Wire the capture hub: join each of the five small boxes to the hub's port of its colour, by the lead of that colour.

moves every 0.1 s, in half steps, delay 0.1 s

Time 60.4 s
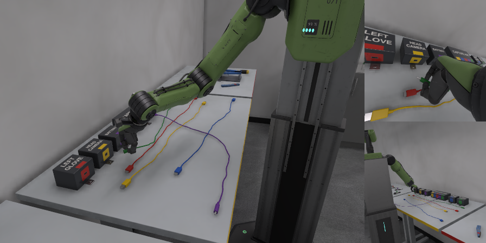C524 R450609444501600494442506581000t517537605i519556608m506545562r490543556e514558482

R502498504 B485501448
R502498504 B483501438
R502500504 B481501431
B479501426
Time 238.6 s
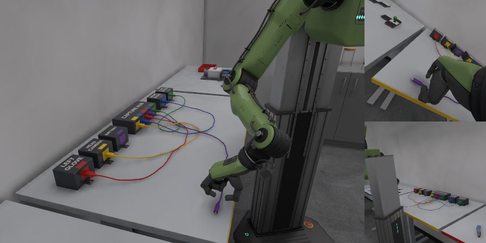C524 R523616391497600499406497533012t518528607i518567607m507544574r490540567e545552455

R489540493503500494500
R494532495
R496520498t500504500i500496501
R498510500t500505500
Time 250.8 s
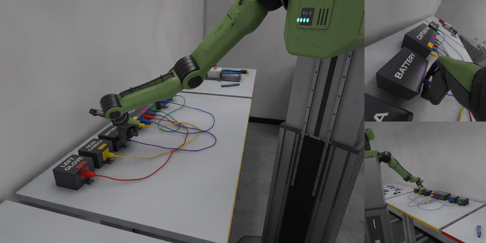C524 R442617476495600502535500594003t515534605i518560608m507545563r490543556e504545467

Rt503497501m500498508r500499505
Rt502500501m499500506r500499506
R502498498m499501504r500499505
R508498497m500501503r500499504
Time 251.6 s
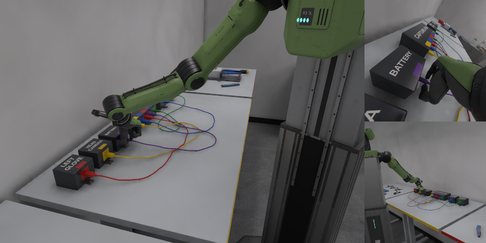C524 R444617476495600504535498594009t517530607i518564608m507543574r490540565e506547469

hold
R500500500
hold
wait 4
R502484498502500500500
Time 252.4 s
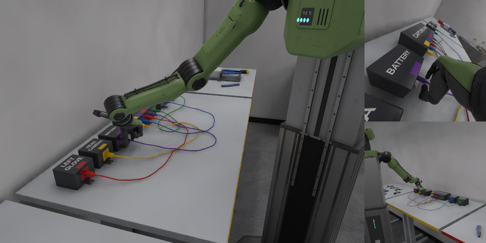C524 R445617475495600504535498594008t517530607i518564608m507544574r490540566e507548469

R502468498504498500500
R506454497506496501500
R509448493506494505500t500495500i500504500
R515454488503490510500t499488501i499512500
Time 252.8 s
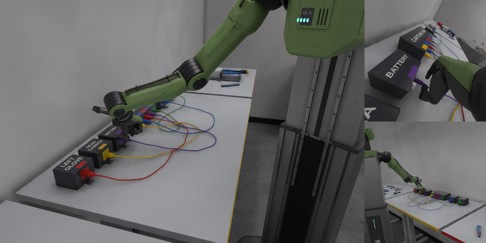C524 R446612475494600506534496594008t517530607i518564608m507544574r490540566e508548472

R520464482500486518500t497483507i498520509
R526470481498484522500t498481514i498524517
R528468481496482522500t499478516
R528470481496484520500t502484510
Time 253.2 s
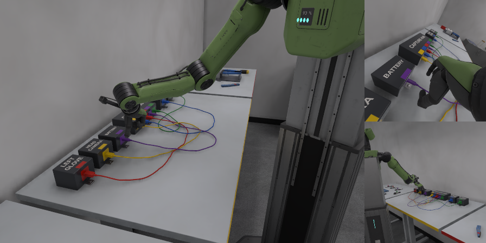C524 R449603472482598506525499597035t515514614i515585618m507544574r490540566e515551480

R528474483494486517500t501492504i500504502
R524480486495488511500t499497501
R517484490497492508500t499499500
R509492493498496504500t499499500
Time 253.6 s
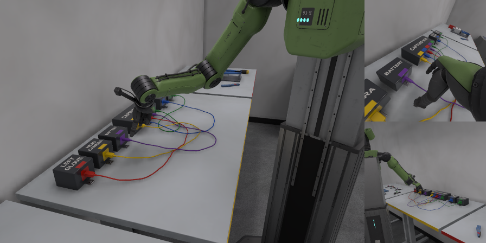C524 R454597468470595500515504599056t516499625i515596626m507544574r490540566e523551489

hold
hold
R498500500500500500500
hold
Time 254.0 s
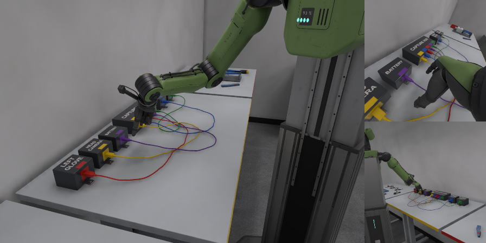C524 R455596468468595499513506599057t515498624i515596626m507544574r490540566e524551490

hold
hold
hold
hold
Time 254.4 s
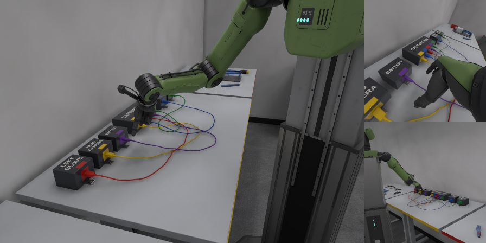C524 R455596468468595499513506599057t515498624i515596626m507544574r490540566e524551490

hold
hold
hold
hold
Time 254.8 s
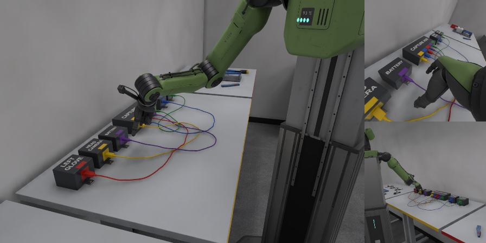C524 R455596468468595499513506599057t515498624i515596626m507544574r490540566e524551490

done
